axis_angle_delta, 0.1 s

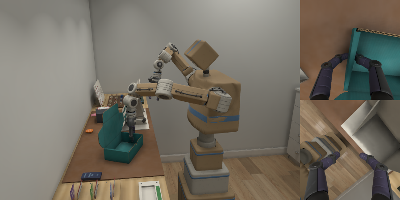R 332 -198 188, 18 19 -97, 71 -70 -1, 50, tips 0 -34 146, 0 33 147. L 495 119 35, 0 0 -100, 19 98 0, 3, tips 0 11 144, 0 -9 144. Base. Camera 480 1432 693, -7 -95 -30, -100 8 -3

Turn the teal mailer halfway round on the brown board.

right position: 0.0 0.0 0.0; rotation: -0.96 0.29 0.01 0.1; gripper: 5.0; thumb: 0.0 0.0 0.0
left position: 0.4 0.2 -0.2; rotation: 0.01 -0.05 1.00 9.0; gripper: 0.0; thumb: 0.0 -2.4 -1.3; index: 0.0 3.3 -2.2
base: 0.0 0.0 0.0
